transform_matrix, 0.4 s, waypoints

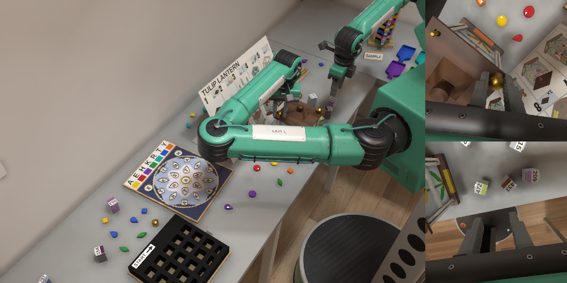R 400 -26 182, -1 -1 -100, 31 -95 0, 40. L 428 221 176, -1 0 -100, 67 74 0, 22. Base. Camera -318 1025 1176, 56 -39 -73, -58 -82 -1
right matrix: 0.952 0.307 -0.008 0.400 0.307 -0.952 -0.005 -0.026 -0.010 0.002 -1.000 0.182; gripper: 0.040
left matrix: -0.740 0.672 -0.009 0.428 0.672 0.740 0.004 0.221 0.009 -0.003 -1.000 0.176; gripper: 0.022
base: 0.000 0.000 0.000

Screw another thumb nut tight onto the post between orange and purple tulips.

right matrix: 0.952 0.306 -0.008 0.399 0.306 -0.952 -0.005 -0.025 -0.010 0.002 -1.000 0.181
left matrix: -0.808 0.589 -0.007 0.428 0.589 0.808 0.005 0.222 0.009 0.000 -1.000 0.176; gripper: 0.035
